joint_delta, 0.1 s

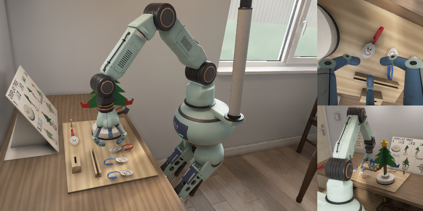R joints -14 35 98 1 45 -64, 452 129 841, -13 2 -99, 23 97 -1, 50, tips 0 -33 134, 28 16 134, -28 16 134. Torso joints 249. Base. Camera 666 949 1372, -42 -82 -39, -90 42 9

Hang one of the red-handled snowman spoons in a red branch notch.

R507498528513480468501t500500500i500500500m500500500 B500500500
